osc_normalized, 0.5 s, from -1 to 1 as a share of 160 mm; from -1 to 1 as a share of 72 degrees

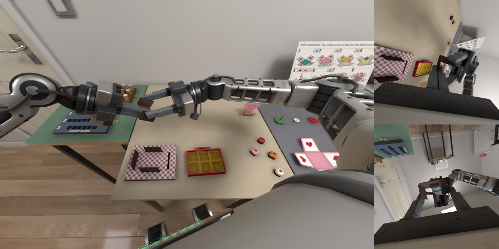R 410 -16 1021, 3 100 -8, -100 3 -3, 63. L 411 6 999, 0 -82 -57, -4 -57 82, 1. Base. Head -20 50. Camera 112 -26 1266, 60 -22 -77, -34 -94 0

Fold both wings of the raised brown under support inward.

[0.001, 0.008, 0.029, 0.000, 0.000, 0.000, 0.06, 0.000, 0.000, 0.000, 0.000, 0.000, 0.000, 0.29, 0.000, 0.000, 0.000, 0.000, 0.000]
